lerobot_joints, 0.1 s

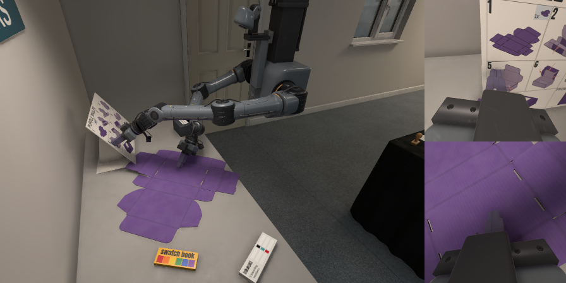R joints 68 6 -85 83 -46 -42 104, 563 154 21, 53 40 -75, 60 -80 1, 0. L joints 88 9 -99 44 -30 -18 109, 853 68 153, 82 -15 -55, -18 -98 0, 0. Torso joints 299. Base. Camera 659 1065 760, -23 -80 -55, -96 27 2
{"right_j1.pos": 68.5, "right_j2.pos": 6.4, "right_j3.pos": -84.7, "right_j4.pos": 83.0, "right_j5.pos": -46.3, "right_j6.pos": -41.5, "right_j7.pos": 104.5, "right_grip.pos": 0, "left_j1.pos": 88.4, "left_j2.pos": 8.6, "left_j3.pos": -98.9, "left_j4.pos": 43.8, "left_j5.pos": -30.3, "left_j6.pos": -17.9, "left_j7.pos": 109.2, "left_grip.pos": 0, "t1.pos": 299.2, "forward.pos": 0.0, "left.pos": 0.0, "turn_left.pos": 0.0}

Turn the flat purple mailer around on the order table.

{"right_j1.pos": 67.8, "right_j2.pos": 6.2, "right_j3.pos": -84.9, "right_j4.pos": 82.7, "right_j5.pos": -47.3, "right_j6.pos": -40.8, "right_j7.pos": 104.8, "right_grip.pos": 0, "left_j1.pos": 88.0, "left_j2.pos": 9.4, "left_j3.pos": -99.1, "left_j4.pos": 44.1, "left_j5.pos": -29.4, "left_j6.pos": -17.8, "left_j7.pos": 108.8, "left_grip.pos": 5, "t1.pos": 298.3, "forward.pos": 0.0, "left.pos": 0.0, "turn_left.pos": 0.0}
